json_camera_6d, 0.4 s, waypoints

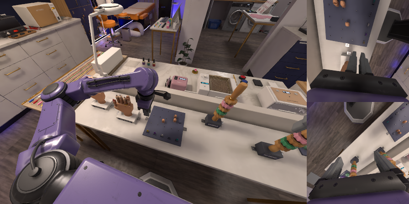R 373 86 219, 0 64 76, -65 -58 49, 94. L -31 52 539, -1 64 77, -29 73 -62, 13. Base. Camera 618, 0 -65 -76
{"right": {"position": [0.373, 0.086, 0.219], "rotation": [-0.763, 0.495, -0.416, -0.647, -0.583, 0.492], "gripper": 0.094}, "left": {"position": [-0.031, 0.052, 0.539], "rotation": [0.956, 0.230, -0.183, -0.294, 0.730, -0.617], "gripper": 0.013}, "base": [0.000, 0.000, 0.000]}

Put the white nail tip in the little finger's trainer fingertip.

{"right": {"position": [0.373, 0.086, 0.219], "rotation": [-0.763, 0.494, -0.417, -0.647, -0.583, 0.492], "gripper": 0.094}, "left": {"position": [0.043, 0.159, 0.579], "rotation": [0.956, 0.226, -0.189, -0.294, 0.731, -0.616], "gripper": 0.013}, "base": [0.000, 0.000, 0.000]}
